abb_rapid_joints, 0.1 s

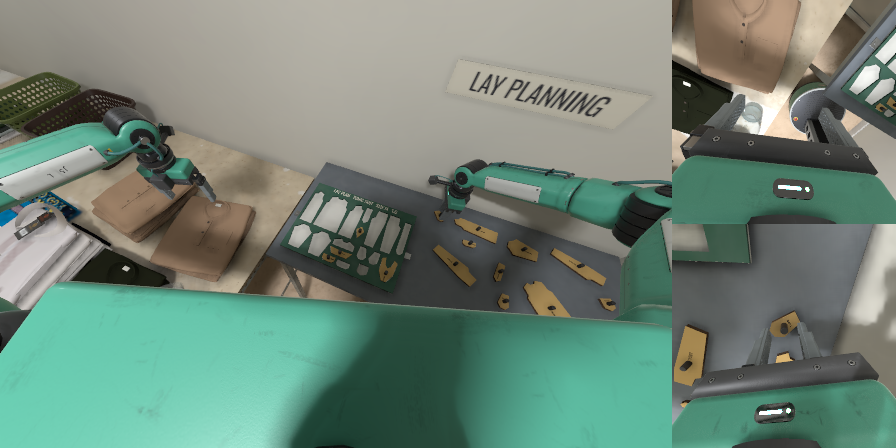R joints 73 45 -107 74 85 -59 -50, 632 -369 35, 0 1 -100, 99 -14 0, 40. L joints 69 77 -77 113 -97 85 -144, 485 438 250, 0 0 -100, 0 -100 0, 110. Torso joints 820. Base. Camera 123 5 746, 51 4 -86, 7 -100 0
T_ROB_R: MoveAbsJ [72.6,45.5,-106.5,74.4,85.1,-58.5,-49.8], vmax, fine, tool0;
T_ROB_R: g_MoveTo 39.7;
T_ROB_L: MoveAbsJ [68.6,77.4,-76.7,113.3,-97.3,84.6,-144.3], vmax, fine, tool0;
T_ROB_L: g_MoveTo 110.0;
Set_torso [820.4];
Set_base [0.0,0.0,0.0];

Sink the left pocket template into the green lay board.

T_ROB_R: MoveAbsJ [72.4,44.7,-107.8,73.3,85.7,-57.2,-50.1], vmax, fine, tool0;
Set_base [0.0,0.1,0.0];
